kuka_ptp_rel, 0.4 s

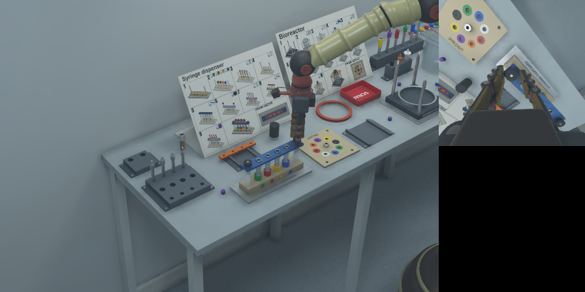R joints -64 42 19 58 -1 61 -168, 367 676 140, 1 -1 -100, -78 62 -1, 36. Torso joints 271. Base. Camera -1010 1928 1460, 67 -45 -59, -57 -82 -1

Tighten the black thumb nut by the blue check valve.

PTP_REL {A1 -0.02, A2 0.02, A3 0.01, A4 0.00, A5 -0.05, A6 0.02, A7 -0.24}
GRIP(0.0)
